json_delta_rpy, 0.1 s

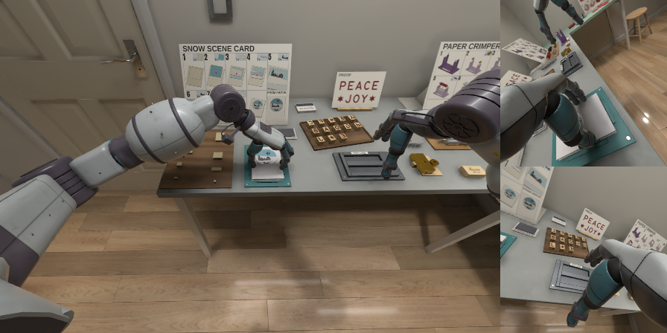R 680 -217 156, 0 0 -100, 100 0 0, 119, tips 21 -14 152, 30 130 154, 6 130 155. L 655 92 35, 0 -2 -100, -31 95 -2, 79, tips 21 -9 153, 34 -106 155, 9 -110 155. Base. Head 17 51. Camera 212 22 558, 61 18 -77, 29 -96 0

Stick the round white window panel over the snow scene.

{"left": {"position": {"x": 0.3, "y": 0.1, "z": -0.6}, "grip": 0.54}}
